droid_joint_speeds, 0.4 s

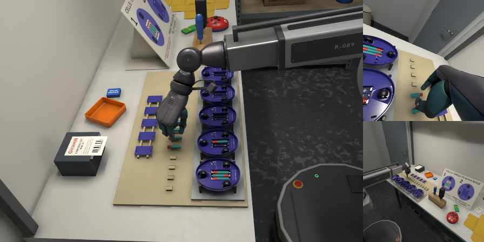R joints -3 84 111 30 -63 -60, 687 121 70, -1 -3 -100, 59 81 -3, 8, tips 15 29 122, 15 67 123, 6 36 87, -8 31 78, -18 33 70. Torso joints 689. Base. Camera 546 790 778, 13 -71 -69, -99 -8 -10

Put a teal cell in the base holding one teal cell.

[0.07, -0.03, 0.183, 0.24, -0.74, -1.18, 0.91, 0.000, 0.000, 0.000, 0.000, 0.000, 0.000, 0.000, 0.000, 0.000, 0.000, 0.000, 0.000, 0.000, 0.000, 0.000, 0.000, 0.000, 0.000, 0.000]
